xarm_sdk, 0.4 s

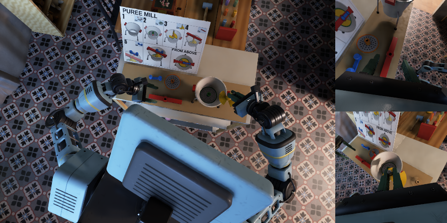R 584 -147 227, 39 60 -70, 84 -55 0, 11. L 486 187 94, 22 -67 -71, -95 -31 -1, 62. Base. Camera 265 27 1073, 17 7 -98, 38 -93 0
right.set_servo_cartesian([584.0, -147.1, 227.2, -179.8, -45.4, 56.6])
right.set_gripper_position(83)
left.set_servo_cartesian([486.2, 186.9, 94.4, -179.5, -45.2, -72.5])
left.set_gripper_position(482)
base.move(0.0, 0.0, 0.0)

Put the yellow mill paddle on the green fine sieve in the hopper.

right.set_servo_cartesian([575.0, -109.1, 226.4, -179.9, -45.3, 59.0])
right.set_gripper_position(0)
left.set_servo_cartesian([486.1, 186.9, 94.5, -179.5, -45.1, -72.5])
base.move(0.0, -0.1, 0.0)
